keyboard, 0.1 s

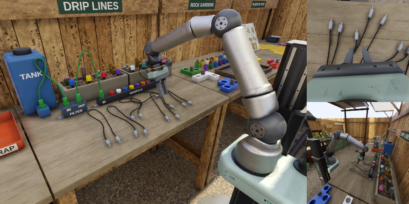R 61 428 880, 28 93 -24, -65 0 -76, 26. Camera 495, 1 48 88, 100 -2 0

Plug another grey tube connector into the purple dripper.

> d3 f2 s2 l1
